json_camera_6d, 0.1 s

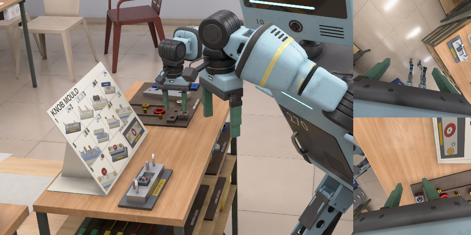R -4 -34 2030, 5 91 41, -95 -8 29, 52. L 98 8 1296, 5 91 42, -43 -36 83, 110. Base. Camera 920, -5 -91 -42
{"right": {"position": [-0.004, -0.034, 2.030], "rotation": [-0.297, 0.411, -0.862, -0.954, -0.079, 0.291], "gripper": 0.052}, "left": {"position": [0.098, 0.008, 1.296], "rotation": [-0.901, 0.221, -0.373, -0.431, -0.361, 0.827], "gripper": 0.110}, "base": [0.000, 0.000, 0.000]}

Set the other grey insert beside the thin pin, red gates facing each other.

{"right": {"position": [0.009, -0.056, 2.076], "rotation": [-0.298, 0.412, -0.861, -0.953, -0.079, 0.292], "gripper": 0.052}, "left": {"position": [0.098, 0.007, 1.296], "rotation": [-0.901, 0.220, -0.374, -0.431, -0.360, 0.827], "gripper": 0.110}, "base": [0.000, 0.000, 0.000]}
